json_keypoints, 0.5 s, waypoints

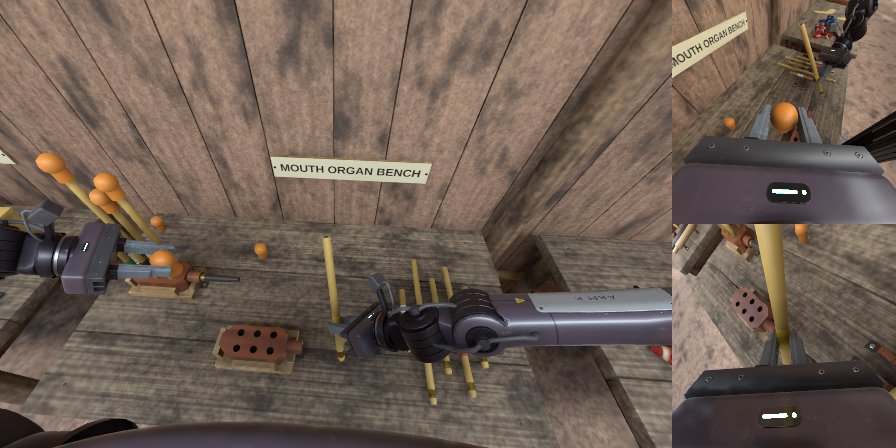R 336 19 165, 26 67 -70, 72 -61 -32, 15. L 370 335 326, 30 -83 -47, -94 -34 1, 36. Base. Camera 131 8 733, 65 5 -76, 8 -100 0
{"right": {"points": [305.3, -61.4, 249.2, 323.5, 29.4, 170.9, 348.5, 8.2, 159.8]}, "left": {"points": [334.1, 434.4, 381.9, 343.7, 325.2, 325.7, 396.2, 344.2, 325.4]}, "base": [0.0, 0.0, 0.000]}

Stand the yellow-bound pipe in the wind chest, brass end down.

{"right": {"points": [255.7, 109.1, 231.3, 318.1, 201.0, 184.8, 333.5, 188.2, 184.4]}, "left": {"points": [334.2, 435.0, 381.6, 360.7, 331.9, 325.3, 379.5, 338.7, 325.2]}}
